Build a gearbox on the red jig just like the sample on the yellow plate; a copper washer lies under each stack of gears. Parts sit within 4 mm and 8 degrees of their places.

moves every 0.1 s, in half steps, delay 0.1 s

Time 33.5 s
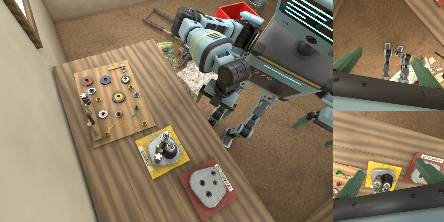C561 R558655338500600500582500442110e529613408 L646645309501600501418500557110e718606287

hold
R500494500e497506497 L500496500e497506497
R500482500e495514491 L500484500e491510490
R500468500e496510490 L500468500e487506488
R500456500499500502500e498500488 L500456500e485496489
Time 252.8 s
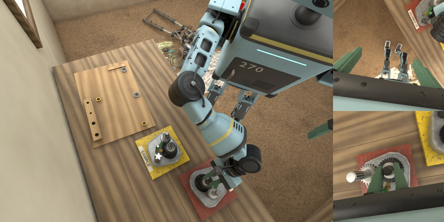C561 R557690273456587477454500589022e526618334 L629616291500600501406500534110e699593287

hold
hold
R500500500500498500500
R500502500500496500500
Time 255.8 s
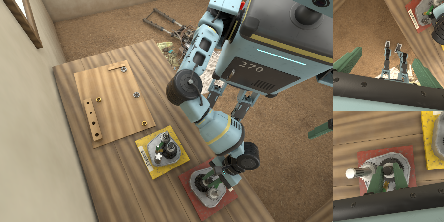C561 R557690273458586472445500583022e524618335 L629616291500600501406500534110e699593287

R500488500
hold
R500496500
hold
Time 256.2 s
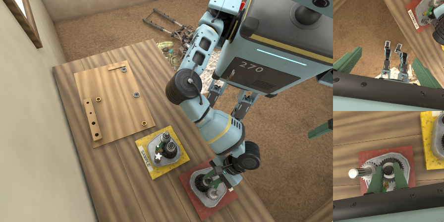C561 R557688272458587472445500583022e524617335 L630616291500600501406500534110e699593287

hold
R500500500500498500500
R500502500500496500500
R499506502500494500500
R499510502500492500500e497496501
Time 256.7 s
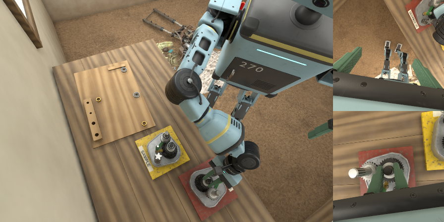C561 R557689273459587471443500582022e523617335 L630616291500600501406500534110e699593287

R500510500
R503508499
hold
hold
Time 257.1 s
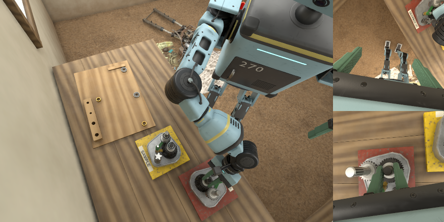C561 R557690273459586470441500581022e523617335 L630615291500600501406500534110e699593287

hold
R500502500
R500496500
R500492500
R500488500
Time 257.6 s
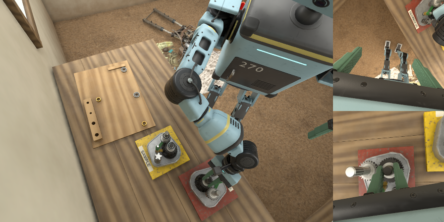C561 R557689272460587470441500581022e523616335 L630616291500600501406500534110e699593287

hold
R500496500
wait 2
R500502500
R501506498
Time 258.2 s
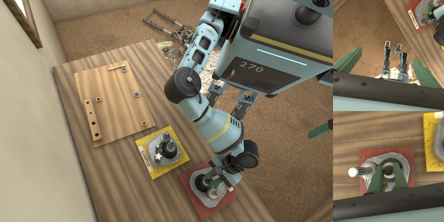C561 R557688272460587470441500581022e523616335 L629616291500600501406500534110e699593287

R503508499
R500506500
R500504500
hold
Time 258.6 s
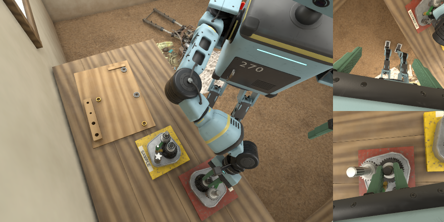C561 R557690272460587470441500581022e523617335 L629616291500600501406500534110e699593287

hold
R500500500500500500510
R500496500
R500484500
R500470500
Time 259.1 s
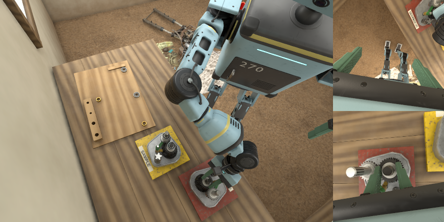C561 R557690272460587470441500581032e523617335 L629616291500600501406500534110e699593287

R500452504
R500444515
R494458545500502500500
R490480578500504500500
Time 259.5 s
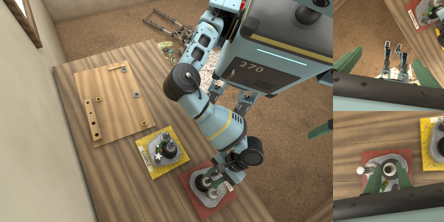C561 R557680274460587470441500581032e521611336 L630616291500600501406500534110e699593287

R485498595500506500500e454490527
R482512603502508501500e456498528
R477520605502510501500e455508531
R471524603502512501510e456514534
